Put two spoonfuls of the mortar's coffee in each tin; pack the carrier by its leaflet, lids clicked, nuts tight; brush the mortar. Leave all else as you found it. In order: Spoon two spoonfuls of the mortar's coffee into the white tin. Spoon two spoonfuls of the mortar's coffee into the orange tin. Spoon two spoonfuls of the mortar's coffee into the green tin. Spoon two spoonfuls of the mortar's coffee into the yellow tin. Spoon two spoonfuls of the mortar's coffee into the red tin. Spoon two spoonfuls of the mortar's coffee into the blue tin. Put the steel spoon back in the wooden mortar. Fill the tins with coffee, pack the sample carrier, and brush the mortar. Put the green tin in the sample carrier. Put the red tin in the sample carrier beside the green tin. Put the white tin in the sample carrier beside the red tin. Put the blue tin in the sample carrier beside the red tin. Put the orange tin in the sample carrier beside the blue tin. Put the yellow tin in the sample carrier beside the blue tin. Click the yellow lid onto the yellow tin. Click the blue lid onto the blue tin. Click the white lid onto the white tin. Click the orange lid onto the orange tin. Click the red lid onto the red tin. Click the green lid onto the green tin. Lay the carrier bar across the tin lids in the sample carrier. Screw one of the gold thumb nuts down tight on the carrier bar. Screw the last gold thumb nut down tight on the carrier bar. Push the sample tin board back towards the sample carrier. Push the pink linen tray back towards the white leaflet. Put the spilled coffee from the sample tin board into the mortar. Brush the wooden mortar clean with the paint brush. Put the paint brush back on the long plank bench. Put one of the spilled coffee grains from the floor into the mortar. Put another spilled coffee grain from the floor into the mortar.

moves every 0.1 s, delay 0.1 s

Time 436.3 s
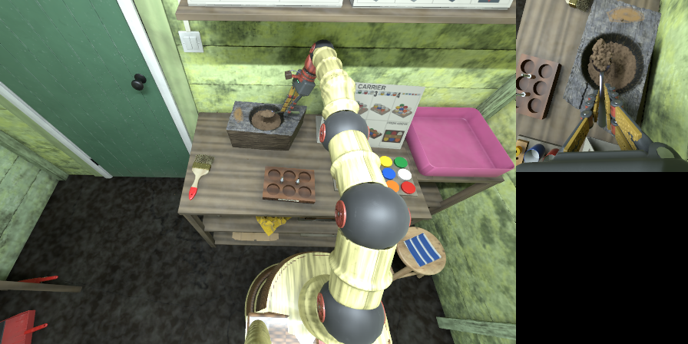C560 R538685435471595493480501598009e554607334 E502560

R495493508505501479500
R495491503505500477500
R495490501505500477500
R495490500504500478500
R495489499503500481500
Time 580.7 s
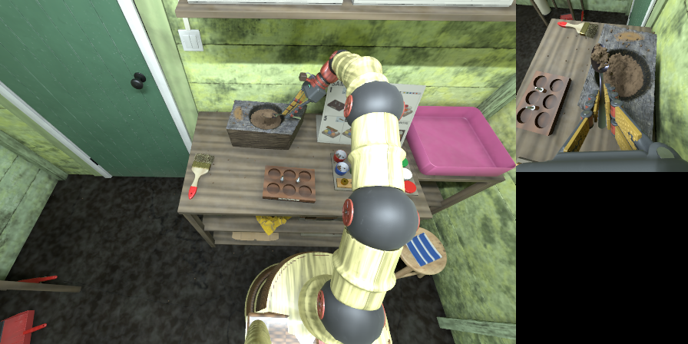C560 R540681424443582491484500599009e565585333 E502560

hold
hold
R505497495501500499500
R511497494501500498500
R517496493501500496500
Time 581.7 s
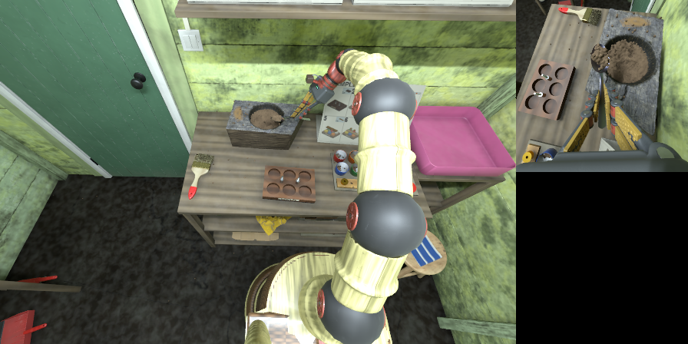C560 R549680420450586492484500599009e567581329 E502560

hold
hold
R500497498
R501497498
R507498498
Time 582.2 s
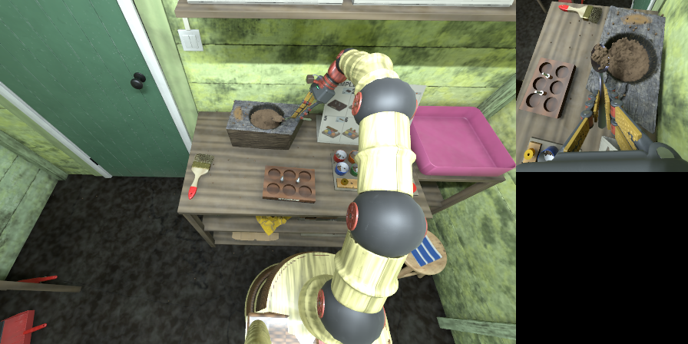C560 R550680420450586492484500599009e567581328 E502560

R515499497500500499500
R529499496501500498500
R543499494501500497500
R554500493501500497500
R561503492501500496500
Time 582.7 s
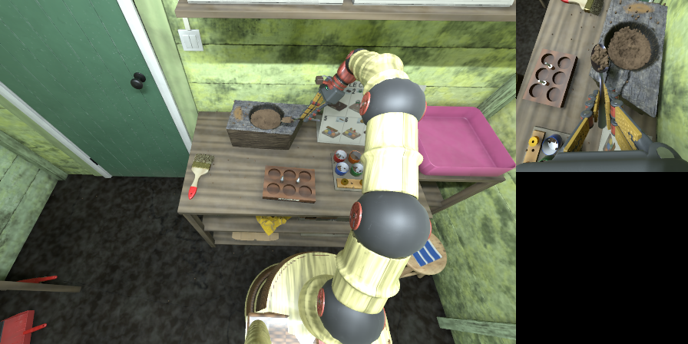C560 R565680418453588492484500599009e574581327 E502560

R562508492500500496500
R560514492500500496500
R557521493501500496500
R555526493501500496500
R553531492501500495500
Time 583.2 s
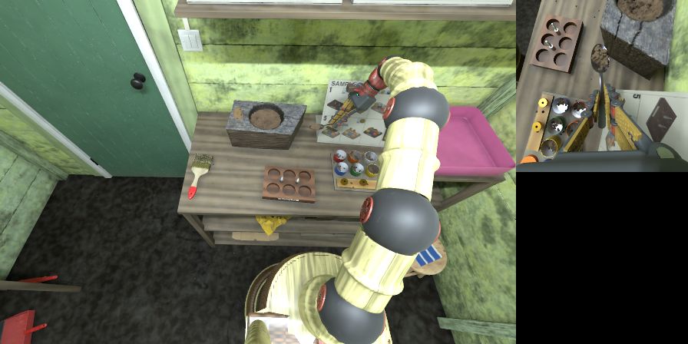C560 R597689414459591494484500599009e588589328 E502560

R551534493501500495500
R545531494501500496500
R538526495501500497500
R526517496
R515510497500500498500
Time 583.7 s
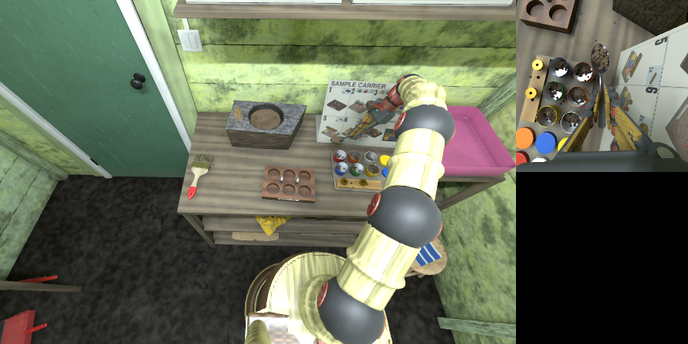C560 R622705411464593494483500599009e599601329 E502560

R506503498
Re499513501
R498498499
hold
hold
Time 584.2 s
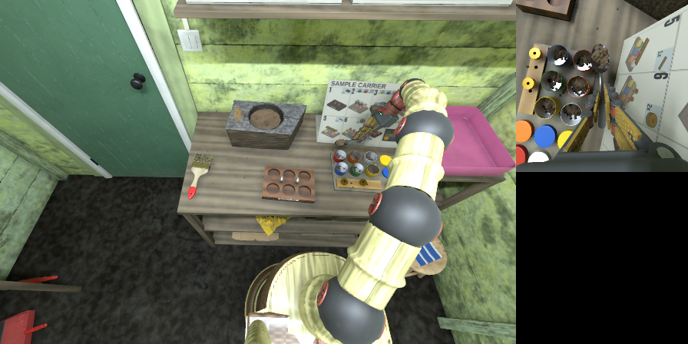C560 R625707411465594494483500599009e600603329 E502560

R501499493501500498500
R503499486501500496500
R505497479501500495500
R506497476501500493500
R504498480502500490500
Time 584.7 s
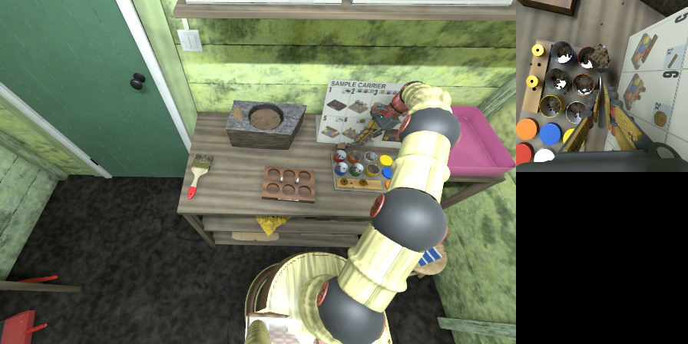C560 R626708406470595495483499599009e599597326 E502560

R500497486502500488500
R496495493502500485500
R493494497502500482500
R491492498502500481500
R491490498503500482500
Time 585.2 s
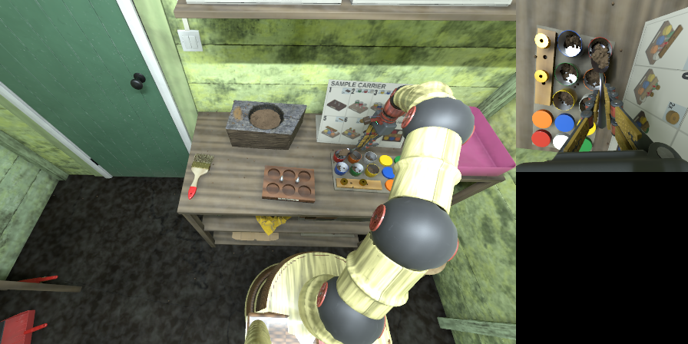C560 R626707400494600500483499599009e589583319 E502560

R491488497503500482500
R490488497503500482500
R488488498503501483500
R488488498502501483500
R488488498502500483500
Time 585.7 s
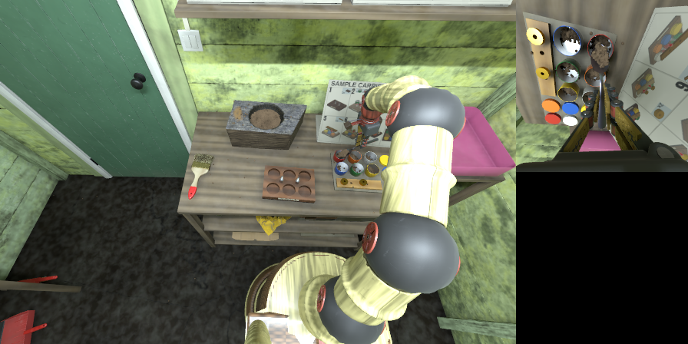C560 R622702399527596506484499599009e575574314 E502560

R488488497503500483500
R488488497503500483500
R488489497503500484500
R489489497502500485500
R490489498502500486500
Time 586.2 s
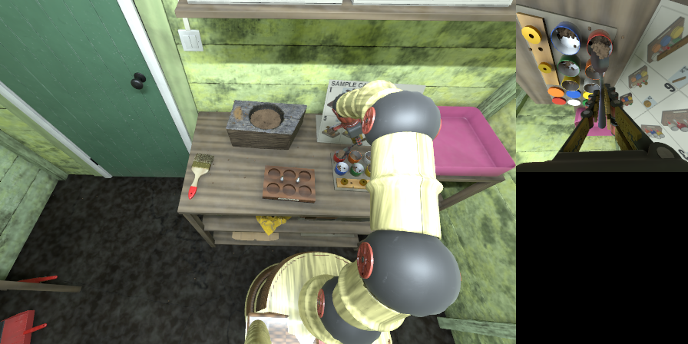C560 R615696399558581511483499599009e561574309 E502560

R492488498502500488500
R493488498502500489500
R493489497502501491500
R494491497501501492500
R497494498501500495500
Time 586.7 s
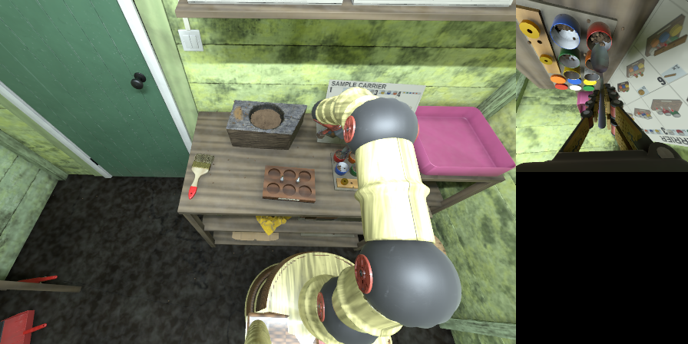C560 R611690398573567513483499599009e555576309 E502560

R500497499
hold
hold
hold
hold
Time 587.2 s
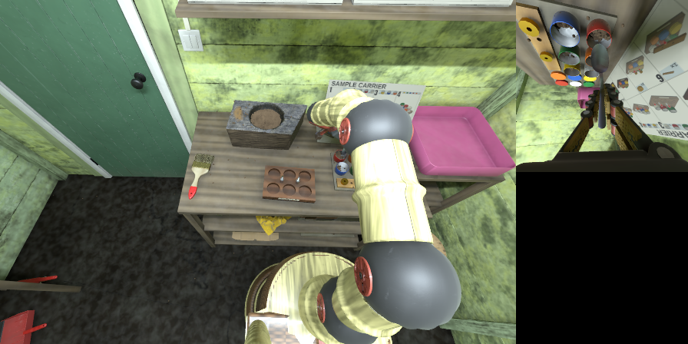C560 R610689398575565513483499599009e555576308 E502560

R500490499
R498480500
R487471502500498500500
R473468505500496499500
R457469510500494498500
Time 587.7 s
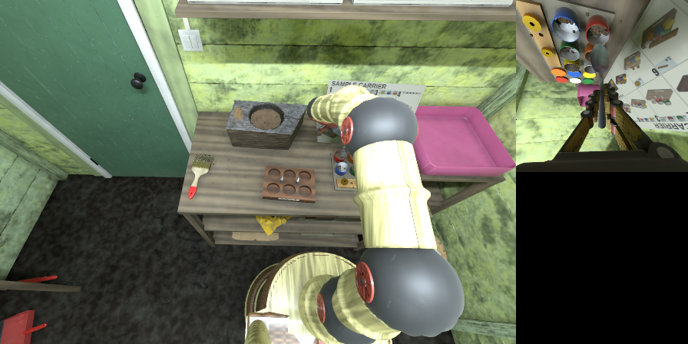C560 R606681399575565516481499598009e552570304 E502560

R447473513500492498500
R443475514501491498500
R443476514501491498500
R443479513501491498500
R443482514501491498500
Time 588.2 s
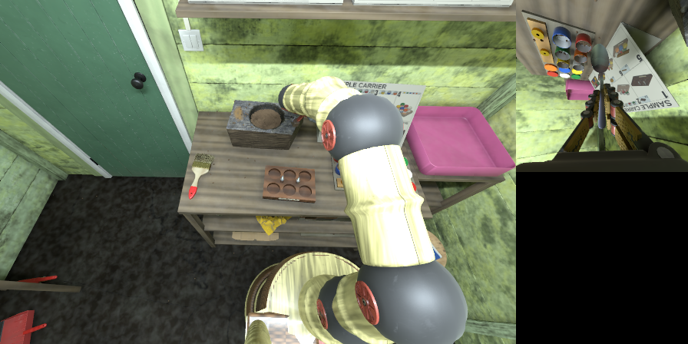C560 R580668406574561526467499594009e543567301 E502560

R442486514502491498500
R441490514502491498500
R441495514501491497500
R440497515501490498500
R440501515501490498500
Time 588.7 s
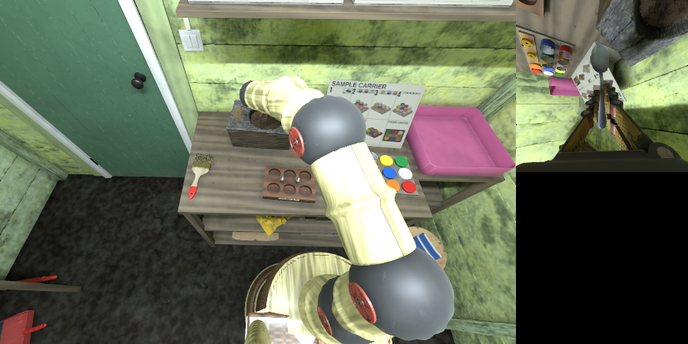C560 R544662415571557541450499587009e527569302 E502560

R441503514502490498500
R443505513502490498500
R449507511501491499500
R469513506501494499500
R489518501
